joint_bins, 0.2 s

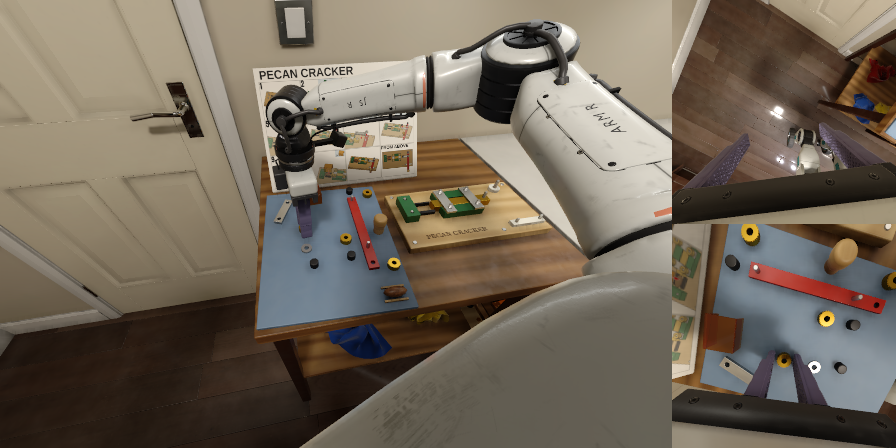R joints 104 31 -113 85 -76 76 -27, 523 -173 22, 0 0 -100, -97 23 0, 33. L joints 146 73 -123 117 113 -102 62, 347 349 190, 0 0 -100, 33 -94 0, 128. Torso joints 319. Base. Head -29 46. Camera 140 -40 439, 61 -34 -72, -49 -87 0

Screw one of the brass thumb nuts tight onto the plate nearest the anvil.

128 128 128 128 128 128 128 20 128 128 128 128 128 128 128 255 128 128 128 128 128 128
